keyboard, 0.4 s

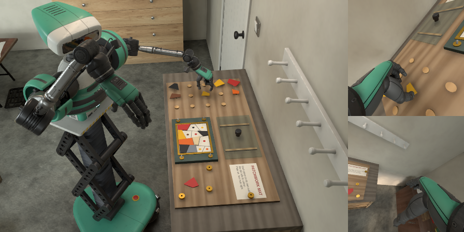R -152 680 784, 0 100 0, 88 0 -47, 96, tips 15 -12 123, 21 106 124, 4 106 125, -13 107 122, -28 104 102. L 136 1233 1634, 0 100 1, -95 0 30, 32, tips 15 -15 125, 15 -79 125, 6 -43 74, -10 -40 66, -22 -39 60. Base. Camera 1319, -2 66 75, 100 4 0

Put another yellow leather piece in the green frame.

L> d5 f26 w19 q3
